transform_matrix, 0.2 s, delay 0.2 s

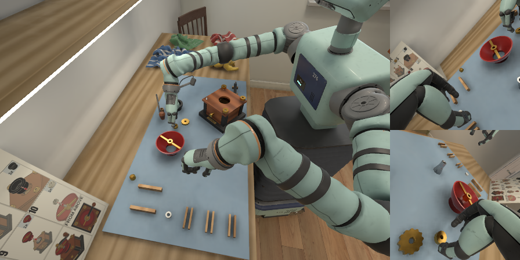R 629 32 50, 0 0 -100, 21 98 0, 21, tips 13 16 104, 13 62 105, 5 36 63. L 571 319 153, -1 -1 -100, -96 27 1, 18, tips 13 -18 104, 12 -61 105, 5 -37 62. Camera 598 555 594, -6 -65 -76, -100 9 0
right matrix: -0.977 0.214 -0.003 0.629 0.214 0.977 -0.001 0.032 0.003 -0.001 -1.000 0.050; gripper: 0.021; thumb: 0.013 0.016 0.104; index: 0.013 0.062 0.105; middle: 0.005 0.036 0.063
left matrix: -0.269 -0.963 -0.007 0.571 -0.963 0.269 -0.005 0.319 0.007 0.006 -1.000 0.153; gripper: 0.018; thumb: 0.013 -0.018 0.104; index: 0.012 -0.061 0.105; middle: 0.005 -0.037 0.062

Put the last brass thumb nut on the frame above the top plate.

right matrix: -0.977 0.215 -0.001 0.629 0.215 0.977 -0.001 0.032 0.000 -0.002 -1.000 0.040; gripper: 0.020; thumb: 0.013 0.017 0.105; index: 0.013 0.061 0.105
left matrix: -0.269 -0.963 -0.008 0.571 -0.963 0.269 -0.005 0.319 0.007 0.006 -1.000 0.153; thumb: 0.013 -0.017 0.104; index: 0.013 -0.061 0.105
